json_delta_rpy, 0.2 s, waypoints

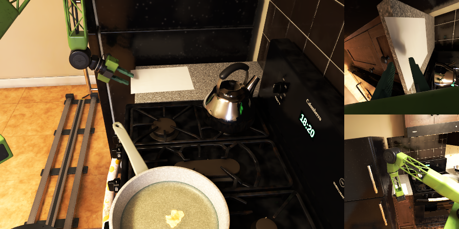R 777 -1 5, 62 -56 -55, 41 -37 84, 35. Base. Camera 42 -894 745, 58 51 -64, 66 -75 0

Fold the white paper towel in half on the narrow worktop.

{"arm": {"position": {"x": 8.7, "y": -8.3, "z": -2.2}}, "base": {"forward": -0.1, "left": 0.0, "turn_left": 0.0}}
